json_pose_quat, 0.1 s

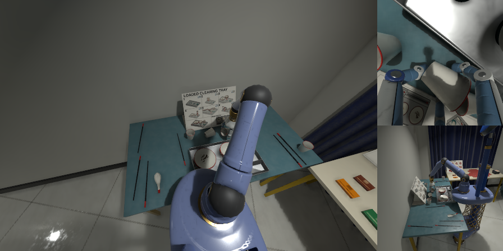R 486 -282 831, -1 -1 -100, -11 99 -1, 53, tips 0 -33 146, 30 16 146, -32 17 146. Base. Camera 14 134 1600, 61 -14 -78, -23 -97 0
{"arm": {"position": [0.486, -0.282, 0.831], "rotation": [0.005, 0.056, -0.998, 0.006], "gripper": 0.053, "thumb": [0.000, -0.033, 0.146], "index": [0.030, 0.016, 0.146], "middle": [-0.032, 0.017, 0.146]}, "base": [0.000, 0.000, 0.000]}

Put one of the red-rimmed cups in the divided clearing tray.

{"arm": {"position": [0.480, -0.309, 0.867], "rotation": [0.004, 0.078, -0.997, 0.020], "gripper": 0.040, "thumb": [0.000, -0.034, 0.146], "index": [0.027, 0.017, 0.145], "middle": [-0.029, 0.018, 0.146]}}
